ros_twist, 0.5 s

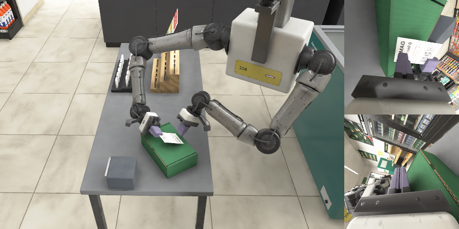R 468 -281 136, 47 88 0, 44 -23 -87, 0. L 383 -212 116, 50 -27 -82, 73 -38 57, 0. Base. Camera 1305 299 1108, -65 -40 -65, -52 85 0

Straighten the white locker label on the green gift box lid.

right_twist: {linear: {x: -0.001, y: 0.000, z: -0.001}, angular: {x: 0.00, y: 0.00, z: 0.00}}
right_gripper: {position: 0.000}
left_twist: {linear: {x: 0.026, y: -0.014, z: -0.055}, angular: {x: 0.00, y: 0.00, z: 0.00}}
left_gripper: {position: 0.000}
cmd_vel: {linear: {x: 0.000, y: 0.000}, angular: {z: 0.000}}
